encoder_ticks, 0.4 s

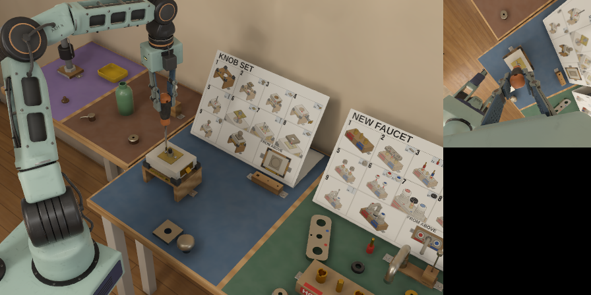R joints -49 38 -73 90 -143 -81 -86, 520 17 1099, -1 2 -100, 86 -51 -2, 31. Torso joints 358. Base. Camera -475 -615 1963, 68 31 -66, 42 -91 1
1485,2476,1215,3068,421,1122,1065,31,358,0,0,2048

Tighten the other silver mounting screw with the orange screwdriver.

1475,2519,1162,3070,472,1096,1274,0,359,0,0,2048
